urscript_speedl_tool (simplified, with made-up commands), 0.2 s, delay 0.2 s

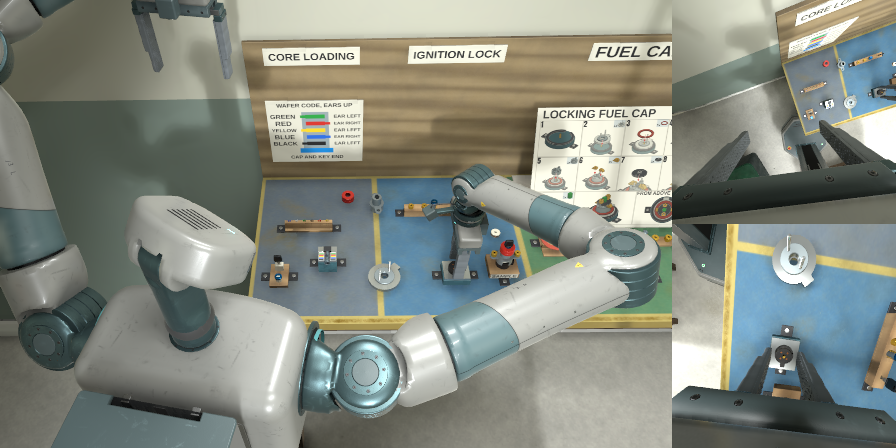R 258 1090 819, 0 100 0, 0 0 100, 46. L -285 633 949, 0 100 0, 98 0 -19, 128. Base. Camera 1133, -2 75 66, 100 2 0

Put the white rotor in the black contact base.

right: speedl(in_tool([-0.044, 0.045, -0.136, 0.00, 0.00, 0.00]), a=5)
right: rq_move(164)
left: speedl(in_tool([0.000, 0.000, 0.000, 0.00, 0.00, 0.00]), a=5)
left: rq_move(0)
set_base([0.000, 0.000, 0.00])
